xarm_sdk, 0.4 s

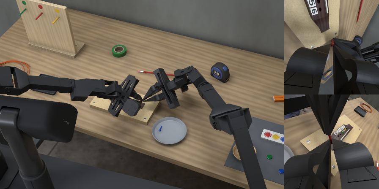R 456 23 62, -30 78 -55, 63 59 51, 3. L 429 34 79, 52 -45 -72, 62 -39 69, 6. Camera -628 -434 1314, 64 28 -72, 32 -94 -8
right.set_servo_cartesian([456.4, 23.1, 61.7, 137.1, -41.9, 165.1])
right.set_gripper_position(38)
left.set_servo_cartesian([429.3, 33.8, 79.0, 136.5, 4.2, 54.0])
left.set_gripper_position(74)

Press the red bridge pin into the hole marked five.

right.set_servo_cartesian([456.4, 23.8, 62.1, 136.7, -41.8, 165.4])
right.set_gripper_position(231)
left.set_servo_cartesian([429.5, 33.5, 79.2, 136.5, 4.2, 54.0])
left.set_gripper_position(0)
